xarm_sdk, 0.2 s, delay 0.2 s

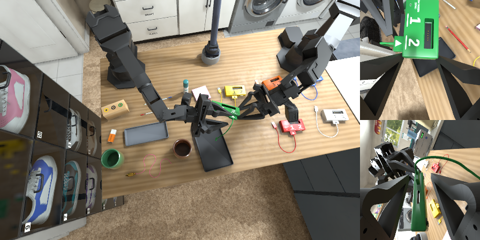R 467 -48 247, 3 98 -21, 44 -20 -88, 37. L 444 11 228, 21 -72 -66, -78 28 -56, 54. Camera 657 -199 748, -37 0 -93, 7 100 -3
right.set_servo_cartesian([466.5, -48.1, 246.8, -103.2, -26.0, 3.9])
right.set_gripper_position(477)
left.set_servo_cartesian([444.2, 10.6, 227.7, -139.3, -30.1, -133.4])
left.set_gripper_position(701)

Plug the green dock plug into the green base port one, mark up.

right.set_servo_cartesian([466.5, -48.2, 246.7, -103.1, -26.1, 3.9])
right.set_gripper_position(478)
left.set_servo_cartesian([444.2, 10.9, 227.5, -139.3, -30.1, -133.3])
left.set_gripper_position(646)
